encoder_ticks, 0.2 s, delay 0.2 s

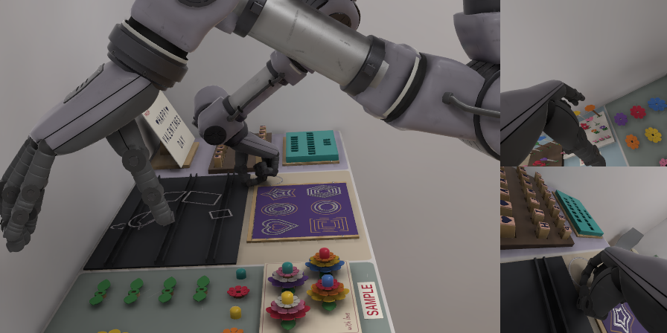R joints -7 28 54 9 -80 143, 156 -598 -6, 0 0 -100, -88 -47 0, 0, tips 15 40 108, 21 52 109, 5 43 71, -11 40 63, -27 38 56. L joints -10 4 132 3 -85 3, 394 281 283, 0 0 -100, -100 0 0, 96, tips 15 12 123, 26 -105 124, 5 -106 125, -16 -106 122, -40 -102 103. Torso joints 742. Base. Camera 315 870 500, -9 -95 -30, -99 12 -7
1973,2362,2662,2146,1134,3680,0,15,40,108,21,52,109,5,43,71,-11,40,63,-27,38,56,1933,2093,3553,2079,1079,2079,96,15,12,123,26,-105,124,5,-106,125,-16,-106,122,-40,-102,103,742,0,0,2048

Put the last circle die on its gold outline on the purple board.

1969,2364,2671,2149,1129,3681,0,16,44,106,21,49,107,5,43,67,-11,40,59,-27,38,55,1933,2093,3553,2078,1079,2079,96,15,12,123,26,-105,124,5,-106,125,-16,-106,122,-40,-102,103,742,0,0,2048
